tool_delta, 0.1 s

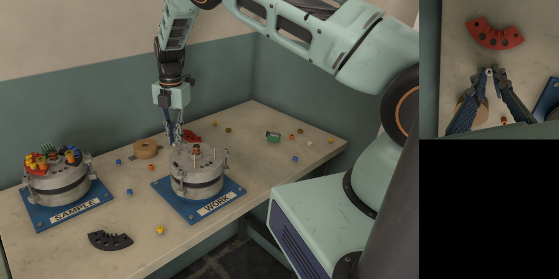R -109 491 815, 0 100 0, 92 0 -39, 14. Base. Camera 513, 0 52 86, 100 0 0

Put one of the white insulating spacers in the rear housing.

R500500496500500500486 B500500500
